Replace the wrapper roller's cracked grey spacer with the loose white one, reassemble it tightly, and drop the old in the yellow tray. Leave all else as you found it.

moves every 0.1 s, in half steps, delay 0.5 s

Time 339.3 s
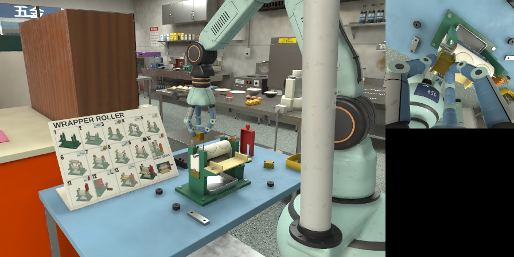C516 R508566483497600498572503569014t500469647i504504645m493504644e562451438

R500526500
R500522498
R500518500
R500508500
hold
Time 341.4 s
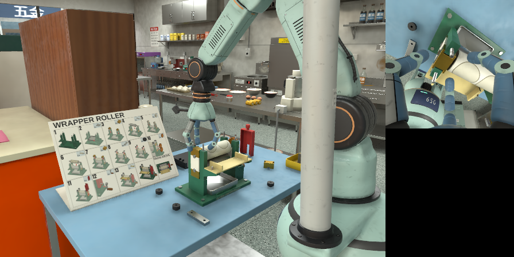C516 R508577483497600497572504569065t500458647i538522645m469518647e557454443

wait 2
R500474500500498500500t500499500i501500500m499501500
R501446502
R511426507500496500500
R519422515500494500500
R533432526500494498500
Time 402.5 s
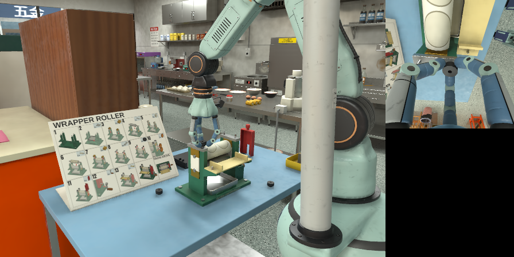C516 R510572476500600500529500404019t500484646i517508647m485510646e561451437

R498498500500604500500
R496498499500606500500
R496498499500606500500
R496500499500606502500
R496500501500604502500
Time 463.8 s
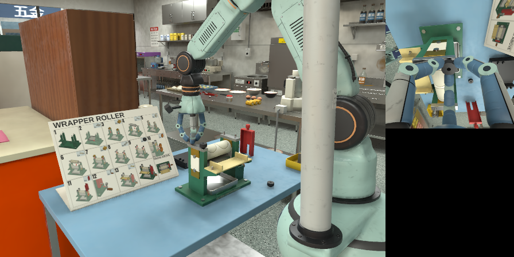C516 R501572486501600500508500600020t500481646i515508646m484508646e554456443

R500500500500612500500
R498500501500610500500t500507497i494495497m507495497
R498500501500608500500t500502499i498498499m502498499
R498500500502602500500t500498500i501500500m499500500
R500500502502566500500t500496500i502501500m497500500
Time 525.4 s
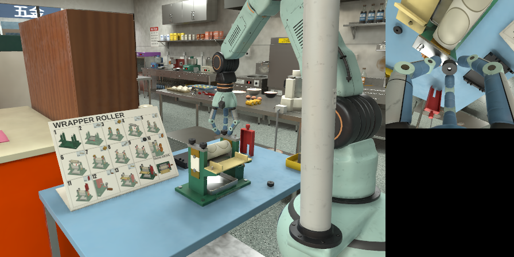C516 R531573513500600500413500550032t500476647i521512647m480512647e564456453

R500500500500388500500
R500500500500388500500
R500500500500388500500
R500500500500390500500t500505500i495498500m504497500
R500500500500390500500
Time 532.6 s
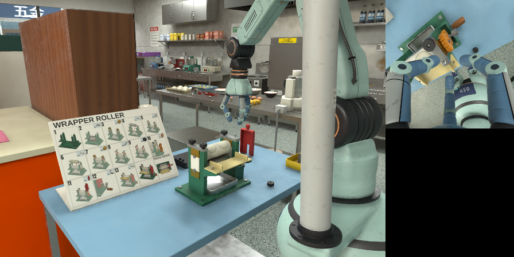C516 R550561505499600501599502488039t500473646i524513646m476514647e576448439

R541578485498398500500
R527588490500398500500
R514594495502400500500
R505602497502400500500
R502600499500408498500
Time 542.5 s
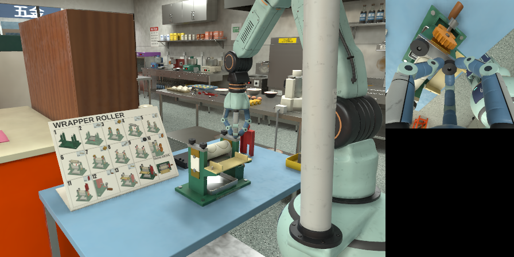C516 R541572502500600500567500425022t500481646i517509646m484510647e570451445

R500500500500412500500i501501500
R500500500500394500500t500499500
R500500500500390500500t500499500i501501500
R500500500500390500500
R500500500500388500500
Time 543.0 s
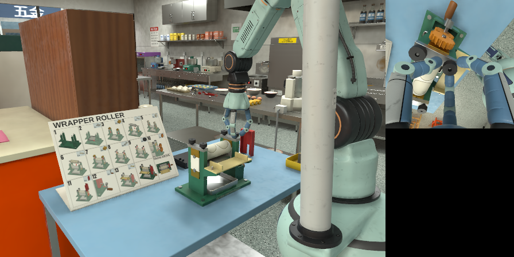C516 R540572502500600500574500433028t500478646i519511646m481511647e570451445

R500500500500388500500
R500500500500390500500
R500500500498388500500
R500500500498390500500
R500502500500390500500
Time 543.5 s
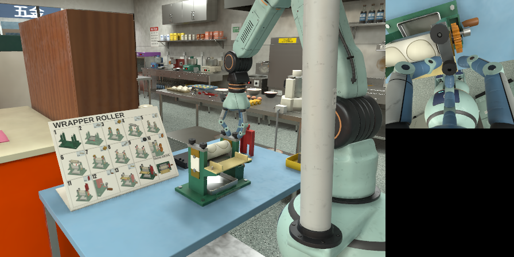C516 R540572502500600500598500518031t500477646i520512646m479511647e570451445

R500500500500390500500
R500500500500390500500
R500500500498390500500
R500500500498388500500
R500500500500388500500
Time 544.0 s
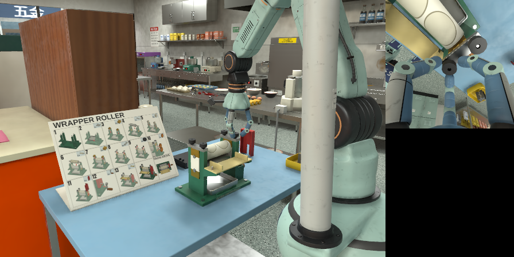C516 R540572502500600500523500597031t500477646i520512646m479511647e570451445

R500500500500390500500
R500500500500390500500
R500500500498390500500
R500500500498390500500
R500500500500388500500
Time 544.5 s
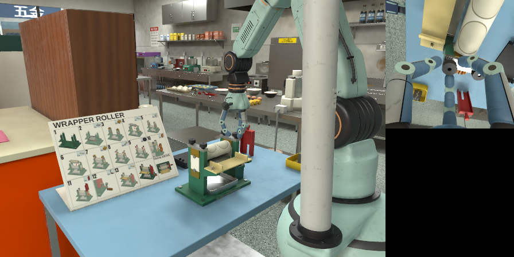C516 R540572502500600500427500569031t500477646i520512646m479511647e570451445

R500500500500386500500
R500500500500390500500
R500500500500390500500
R500500500500390500500
R500500500500390500500t500505500i496498500m505497499
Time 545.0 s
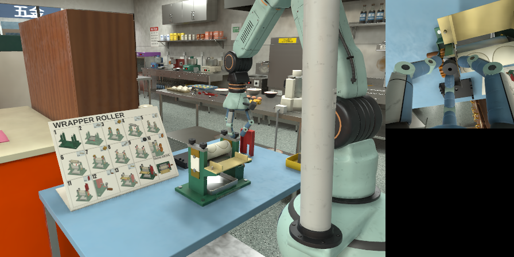C516 R540572502500600500404500472031t500477646i520512646m479511647e570451445

R500500500500388500500
R500500500500396500500i496498500m505498500
R500500500500436500500t500505500i496497500m504498500
R500500500500478500500t500499500i496497500m500501500
Rt500501499i499499499m502499499
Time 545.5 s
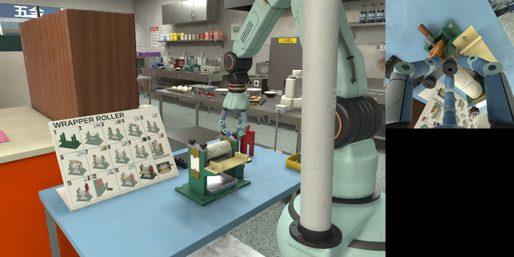C516 R540572502500600500476500403030t500477646i520512646m480511647e570451445

Rt500504498i495497497m507497497
R500500500500508500500t500506498m508496497
R500500500500546500500t500506498i494496497m508496496
R500500500500588500500i493496497
R500500500500608500500t500506497m508494496
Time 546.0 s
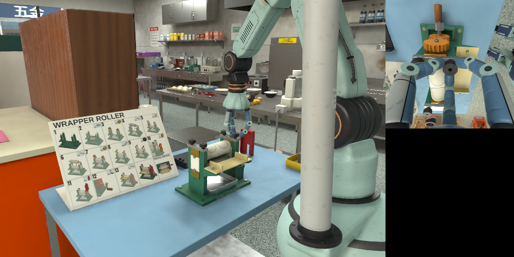C516 R540572502500600500525500403022t500481647i516510647m483509647e570451445

R500500500500612500500t500507497i490497496m508494496
R500500500500612500500t500508497i489496495m509493495
R500500500500612500500m510492495
R500500500500610500500i489496495
R500500500500614500500
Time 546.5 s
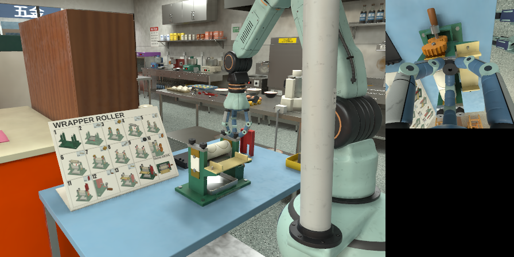C516 R540572502500600500482500402020t500482646i516508646m485509646e570451445

R500500500500610500500
R500500500500612500500
R500500500500612500500
R500500502500610500500
R500500502500612500500
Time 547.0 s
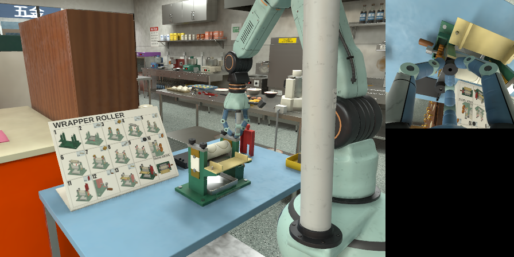C516 R541572502500600500406500467020t500482646i516509646m485509646e570451445

R500500502500612500500
R500500502502610500500
R500500502502610500500
R500500502500612500500t500509496i488497495m509493495
R500500502500614500500
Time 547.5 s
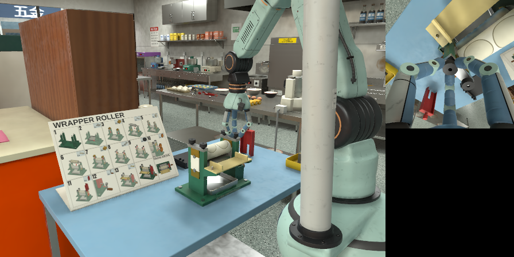C516 R541572502500600500431500573020t500482647i516508646m485508646e570451445

R500500502500612500500
R500500500500610500500
R502500500500610500500
R502500500502612499500
R500500500502610499500
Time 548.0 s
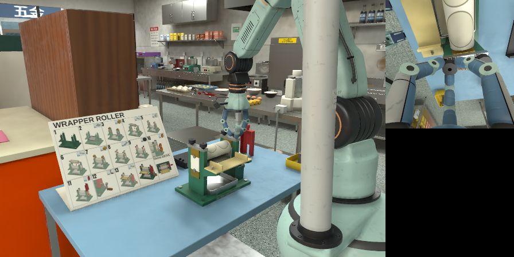C516 R540572502500600500519500598020t500482647i516508646m485508646e570451445

R500500500500612500500
R502500500500612500500
R502500500500610500500t500507497i492498497m508494496
R500500500500610500500t500502499i497499499m503498499
R500500500500602500500t500499500i501501500m499501500
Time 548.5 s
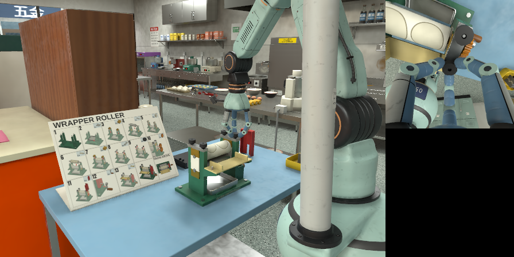C516 R540572502500600500594500534020t500482646i515509646m484508646e570451445

R500500500500564498500t500497500i503502500m497502500
Rt500495500i504503500m496502500
R500500500500504500500i503502500
hold
Rm499501500
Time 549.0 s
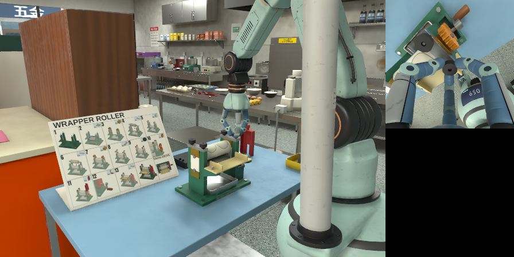C516 R540572502500600500577500436021t500482647i516509646m484508647e570452445

R500500500500492500500i501500500
R500500500500452500500
R500500500500412500500m500501500
R500500500500394500500
R500500500500388500500
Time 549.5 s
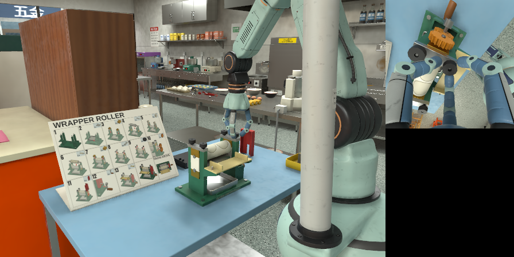C516 R540572502500600500563500422030t500476647i519512646m480511647e570452445

R500500500500388500500
R500500500500388500500
R500500500500390500500
R500500500498388500500
R500500500498388500500
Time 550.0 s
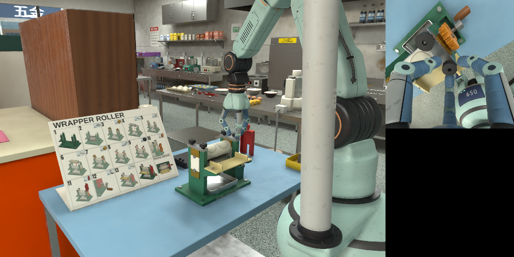C516 R540572502500600500597500476031t500476647i520512646m479512647e570451445

R500500500500388502500
R500500500500388502500
R500500500500388500500
R500500500500388500500
R500500500498388500500
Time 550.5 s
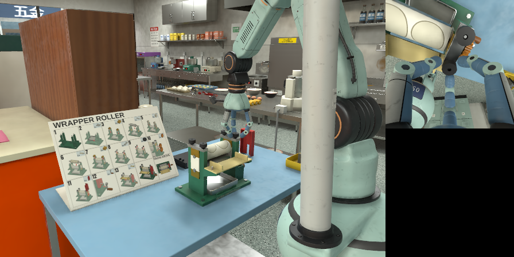C516 R540572502500600500569500572031t500476647i520512646m480512647e570451445

R500500500498390500500
R500500500500388500500
R500500500500390500500
R500500500500390500500
R500500500500388500500
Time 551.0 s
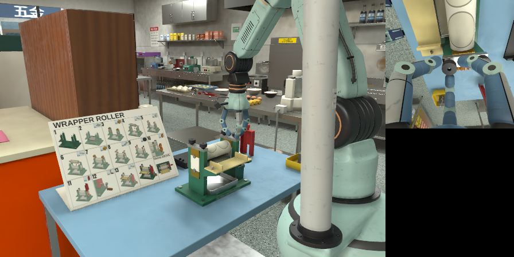C516 R540572502499600500472500596031t500476647i520512646m480512647e570451445

R500500500500390500500
R500500500500388500500
R500500500500390500500
R500500500500390500500
R500500500500390500500
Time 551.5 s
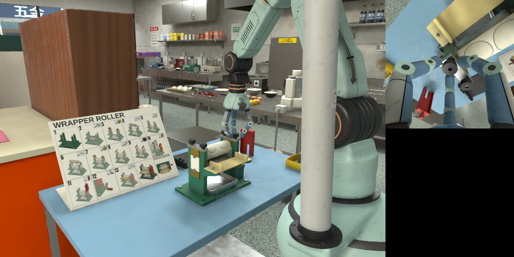C516 R540572502500600500401500514031t500476647i520512646m480512647e570451445

R500500500500388500500
R500500500500386500500t500505500i496498500m505497500
R500500500500388500500
R500500500500398500500t500505500i496498500m505497500
R500500500500436500500t500505500i496498500m505497499
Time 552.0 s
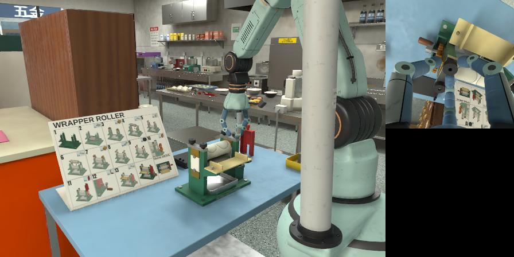C516 R541572502500600500438500422031t500476647i520512646m480512647e570451445

R500500500500476500500t500501500i496498500m501500499
Rt500502499i498498499m504499498
Rt500505497i494496496m509497496
R500500500500508500500t500506497i493495496m511496496
R500500500500548500500
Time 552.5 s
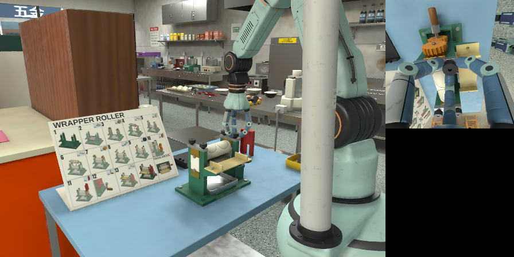C516 R540572502500600500521500402023t500481647i517510647m483509647e570451445

R500500500500588500500
R502500500500606500500t500506498i492496496m509495496
R502500500500612500500t500507497i490496495m510494495
R500500500500610500500t500508497i489495495
R500500500500610500500i488495494m511493494
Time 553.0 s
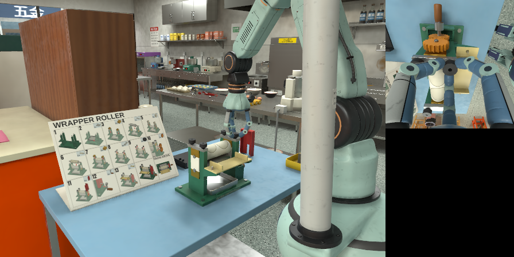C516 R540572502500600500519500402020t500483646i516509646m484509647e570452445

R500500500500612498500
R500500500500612498500
R500500500500610500500
R500498500502612500500
R500498500502612500500
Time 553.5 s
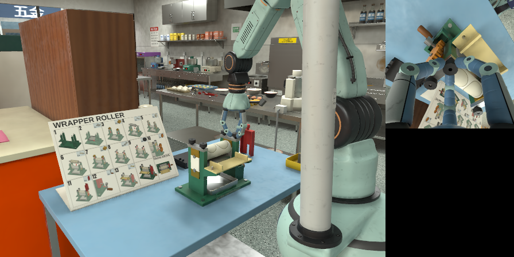C516 R540572502500600500428499431019t500483646i516509646m485509647e570452445

R500500500500610500500
R500500500500610500500
R500500500500610500500
R500500500500610500500
R500500502502612500500
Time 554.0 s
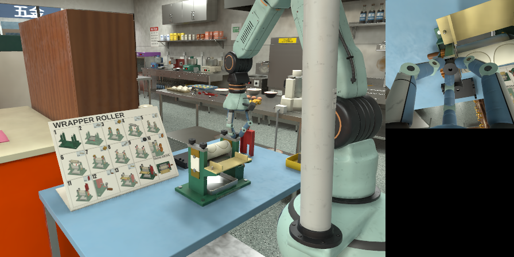C516 R541572502500600500404500529019t500483647i516509646m485508647e570451445

R500500502502612500500
R500498502502612500500
R500500502500612500500
R500500502500612500500
R500498502502612500500
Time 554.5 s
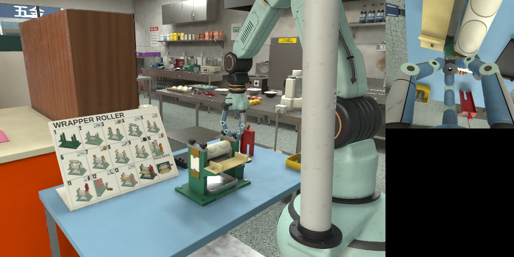C516 R541573502500600500486500599019t500482647i516508646m485508646e570451445

R500500502502614500500
R500500502502612500500
R500498502500610500500
R500500502500612500500
R501500502500612500500t500507497i492497497m508496497
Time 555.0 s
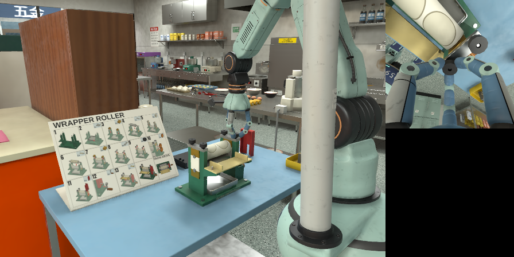C516 R540573502500600500572500570019t500482647i516508646m484508647e570451445

R501498502500612500500t500502499i497499499m503499499
R502500500500604498500t500499500i501500500m499500500
R502500500500566498500t500496500i503501500m498501500
Rt500495500i505502500m496502499
R500500500
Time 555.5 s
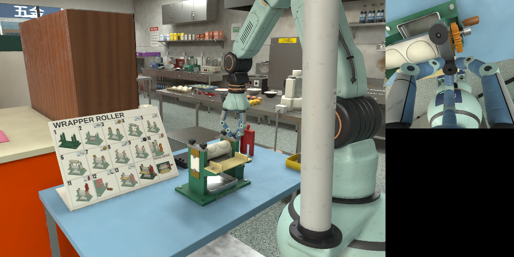C516 R540573502500600500596500473019t500483647i515509646m484508647e570452445

Ri501501500
R500500500500492500500t500499500i500501500m499502500
R500500500500454500500t500499500i500501500
R500500500500412500500
R500500500500392500500
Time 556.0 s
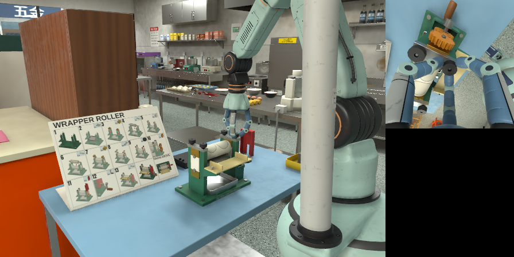C516 R541573502500600500564500423027t500478647i519510646m481510647e570452445

R500500500500390500500i501500500
R500500500500390500500
R500500500500390500500
R500500500498390500500
R500500500498388500500
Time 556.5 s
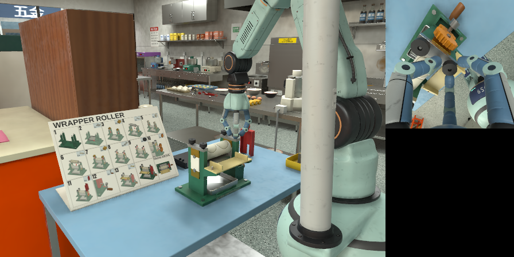C516 R540573502501600500595500467031t500476647i520512646m479512646e570452445

R500500500500388502500
R500500500500388502500
R500500500500388500500
R500500500500390500500
R500500500498390500500
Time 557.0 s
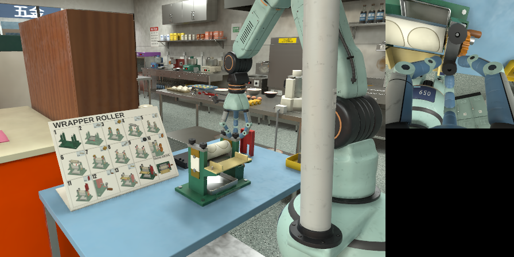C516 R540573502500600500576499565032t500476647i521512646m479512646e570452445

R500500500498390500500
R500500500500390500500
R500500500500388500500
R500500500500388500500
R500500500500388500500
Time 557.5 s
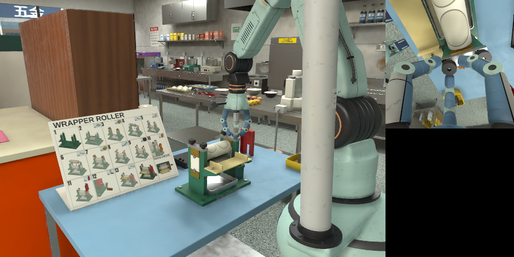C516 R540573502499600500491500600032t500476647i521512646m479512646e570451445

R500500500500390500500
R500500500500390500500
R500500500500390500500
R500500500500388500500
R500500500500388500500
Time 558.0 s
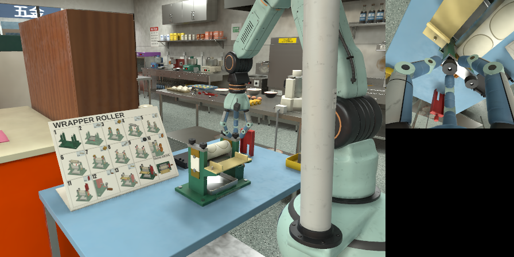C516 R540573502500600500406500533032t500476647i521512646m479512646e570452445

R500500500500390500500
R500500500500388500500
R500500500500388500500t500505500i496498500m504498500
R500500500500388500500
R500500500500396500500t500505500m504498500
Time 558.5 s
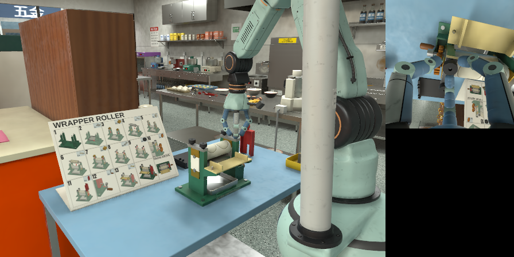C516 R540573502500600500417500444032t500476647i521512646m479512646e570452445

R500500500500434500500t500505500i496498500m504498500
Rt500505500i496498500m501500500
Rt500501500i499499500m501499500
Rt500504497i496497497m506497497
R500500500500508500500t500506496i493495495m510495495
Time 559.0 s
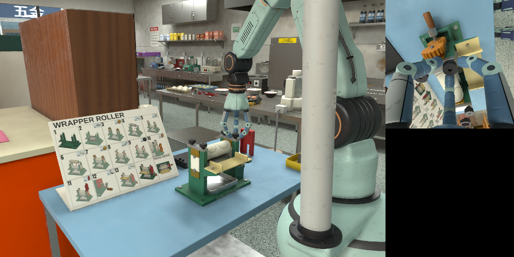C516 R540573502500600500507500400025t500480647i518510646m482510647e570452445

R500500500500546500500i493495496
R500500500500588500500m508495496
R500500500500608500500i492496497
R500498500500610500500t500507497i491496496m508493496
R500498500500610498500t500508497i490495495m509492495
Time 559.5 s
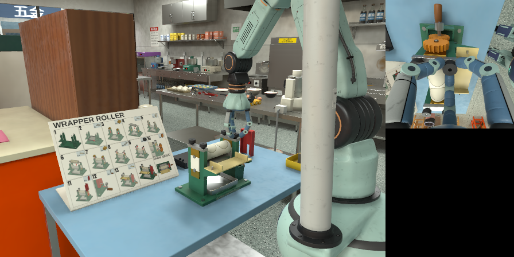C516 R540573502500600500524500403021t500483646i516510646m484510647e570452445

R500500500500610498500i489495495
R500500500500612500500
R500498500502612500500
R500498500502610500500
R500500500500612500500
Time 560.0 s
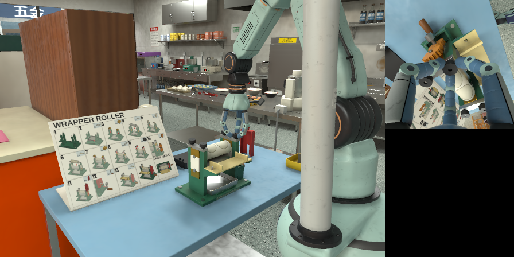C516 R540573502500600500435500424020t500483646i516509646m484510646e570452445

R500500502500612500500
R500498502500612500500
R500498500500612500500
R500500500500610500500
R500500500502612500500
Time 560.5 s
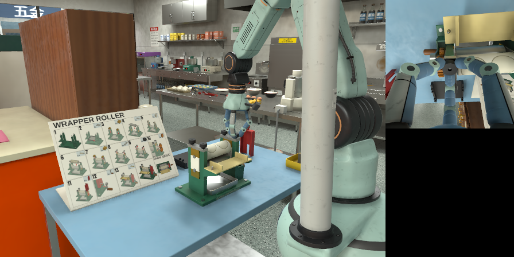C516 R540573502500600500400500507020t500483646i516509646m484509646e570452445

R500498500502610500500
R500498500500612500500
R500500502500612500500
R500500502500614500500
R500498500502610500500
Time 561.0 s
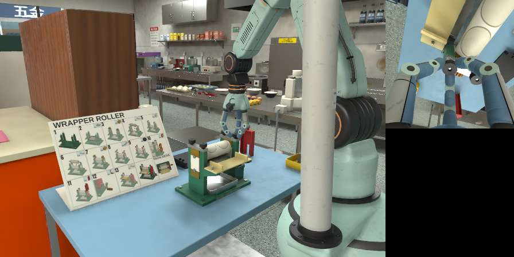C516 R540573502500600500465500594020t500483647i516509646m485509646e570452445

R500500500502610500500
R500500500500612500500
R500498500500612500500
R500500500500612500500
R500500500500610500500
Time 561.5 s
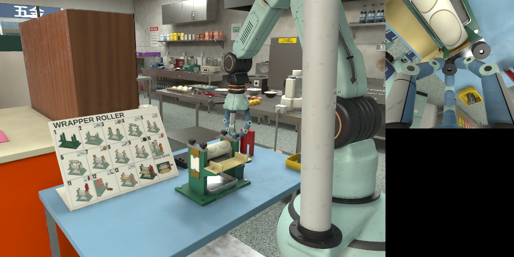C516 R540573502500600500556500583020t500482647i515509646m484509646e570452445

R500498500500610498500t500507497i493496497m507494497
R500500500500612498500t500502499i498499499m502498499
R500500500502604500500t500499500i501501500m499501500
R500500500502566500500t500497500i502502500m497501500
Rt500495500i504502500m496502500
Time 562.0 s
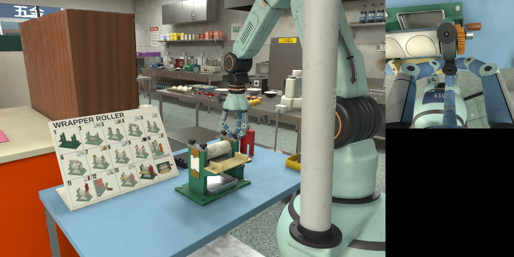C516 R540573502500600500599500483020t500483647i515509646m484509646e570452445

Ri503502500
R500500500498500500500t500497500i502501500
Rt500498500
R500500500500500500500i501500500
R500500500500492500500
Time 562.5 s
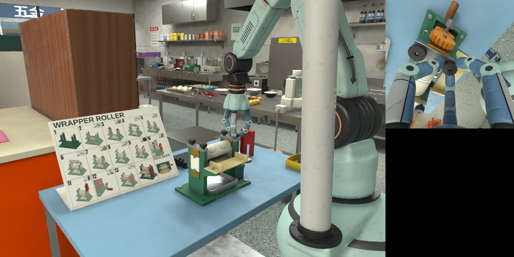C516 R540573502500600500564500423026t500480647i518511646m481511647e570452445

R500500500500454500500
R500500500500412500500
R500500500500394500500
R500500500500390500500
R500500500500388500500
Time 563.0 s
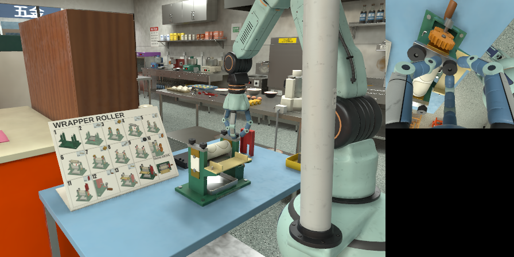C516 R540573502500600500564500423031t500476647i520512646m479512647e570452445

R502500500500388500500
R502500500500390500500
R500500500498390500500
R500500500498388500500
R500500500500388500500
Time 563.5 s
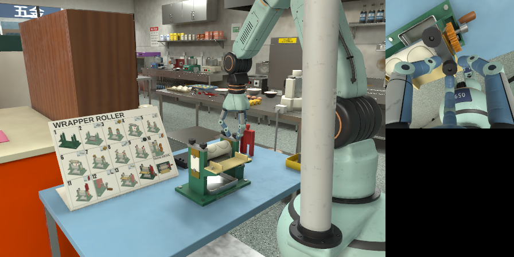C516 R540573502500600500600500498032t500476647i520512646m479512647e570452445

R500500500500390502500
R500500500498388500500
R500500502498390500500
R498500500500390500500
R500500500500388500500
